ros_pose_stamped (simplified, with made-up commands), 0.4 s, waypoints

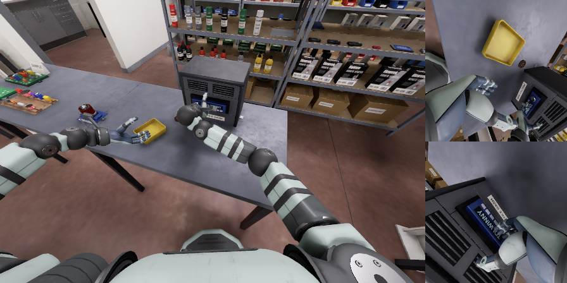R 675 7 171, 95 -28 14, 13 -5 -99, 64, tips 13 1 104, 18 78 105, 4 78 105, -11 78 102. L 538 273 157, 57 -81 13, -7 11 99, 74, tips 12 4 104, 18 -83 105, 3 -83 105, -10 -83 102. Base. Camera 130 1 571, 61 -2 -79, -4 -100 0
right_pose: {position: {x: 0.6751, y: 0.0074, z: 0.1713}, orientation: {x: -0.394, y: 0.523, z: -0.607, w: 0.449}}
right_gripper: {position: 0.0644}
right_thumb: {thumb_x: 0.0126, thumb_y: 0.0007, thumb_z: 0.1041}
right_index: {index_x: 0.0176, index_y: 0.0778, index_z: 0.1052}
right_middle: {middle_x: 0.0036, middle_y: 0.0776, middle_z: 0.1053}
right_ring: {ring_x: -0.0108, ring_y: 0.0783, ring_z: 0.1018}
left_pose: {position: {x: 0.5384, y: 0.2731, z: 0.1566}, orientation: {x: 0.627, y: 0.201, z: 0.226, w: 0.718}}
left_gripper: {position: 0.0740}
left_thumb: {thumb_x: 0.0125, thumb_y: 0.0036, thumb_z: 0.1043}
left_index: {index_x: 0.0179, index_y: -0.0830, index_z: 0.1051}
left_middle: {middle_x: 0.0032, middle_y: -0.0829, middle_z: 0.1051}
left_ring: {ring_x: -0.0104, ring_y: -0.0829, ring_z: 0.1025}
base: {forward: 0.0000, left: 0.0000, turn_left: 0.000}

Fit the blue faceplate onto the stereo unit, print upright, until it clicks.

right_pose: {position: {x: 0.6928, y: 0.0008, z: 0.1718}, orientation: {x: -0.395, y: 0.523, z: -0.607, w: 0.450}}
right_gripper: {position: 0.0646}
right_thumb: {thumb_x: 0.0125, thumb_y: 0.0004, thumb_z: 0.1041}
right_index: {index_x: 0.0177, index_y: 0.0782, index_z: 0.1052}
right_middle: {middle_x: 0.0038, middle_y: 0.0780, middle_z: 0.1053}
right_ring: {ring_x: -0.0107, ring_y: 0.0788, ring_z: 0.1017}
left_pose: {position: {x: 0.5371, y: 0.2731, z: 0.1574}, orientation: {x: 0.627, y: 0.201, z: 0.226, w: 0.718}}
left_gripper: {position: 0.0736}
left_thumb: {thumb_x: 0.0124, thumb_y: 0.0038, thumb_z: 0.1042}
left_index: {index_x: 0.0179, index_y: -0.0833, index_z: 0.1052}
left_middle: {middle_x: 0.0032, middle_y: -0.0830, middle_z: 0.1051}
left_ring: {ring_x: -0.0105, ring_y: -0.0827, ring_z: 0.1025}
base: {forward: -0.0004, left: 0.0001, turn_left: 0.001}
